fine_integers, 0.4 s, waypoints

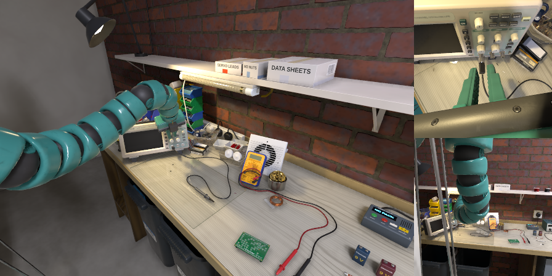R 722 87 934, 27 43 -86, 95 -29 15, 14. Camera 292 -644 1331, 58 68 -45, 75 -66 -2
72222,8708,93410,-22740,-17497,-7237,1445

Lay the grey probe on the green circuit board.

71894,-2332,89285,-24212,-21187,-1473,2400
